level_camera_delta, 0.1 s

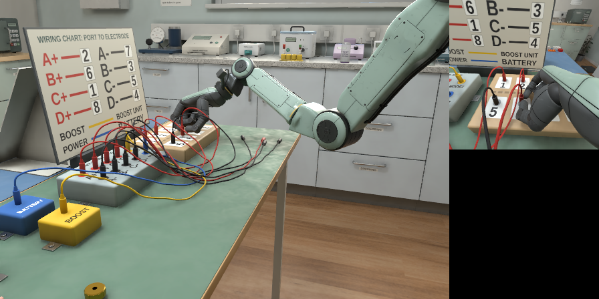R -121 312 1135, -32 84 -44, -83 -3 56, 0, tips 24 43 128, 24 71 131, 8 54 77, -13 52 68. Base. Camera 1084, 0 30 95, 100 -1 0

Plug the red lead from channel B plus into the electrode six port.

R498497498502500496507t499495500i499505499m500500507r500497508 B500500500
